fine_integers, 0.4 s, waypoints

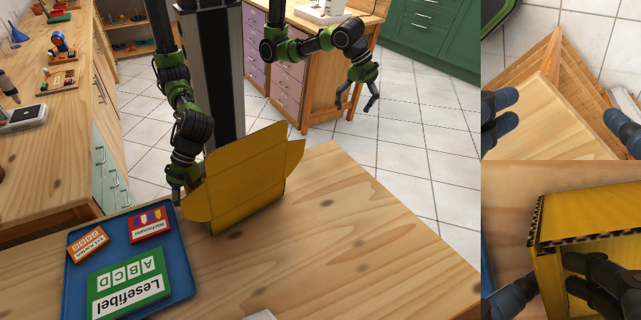R 533 -295 812, 20 8 -98, -13 99 5, 7, tips 0 -15 145, 12 9 145, -12 9 146. L 445 311 911, 12 -13 -98, 68 73 -1, 70, tips 0 44 145, 12 -43 147, -12 -43 147. Base. Camera 1006 -332 1407, -68 26 -69, 40 92 -5
53287,-29501,81223,-1837,29274,996,659,0,-1480,14454,1151,852,14493,-1152,927,14581,44512,31090,91094,10956,27714,-1077,6959,0,4409,14534,1152,-4267,14699,-1151,-4253,14696,0,0,0

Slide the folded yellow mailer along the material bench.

53280,-29484,81233,-1830,29276,986,2916,0,-2562,14451,1151,2186,14583,-1152,2351,14578,44519,31083,91089,10952,27712,-1083,6942,0,4412,14530,1151,-4219,14677,-1151,-4287,14697,11,5,-1
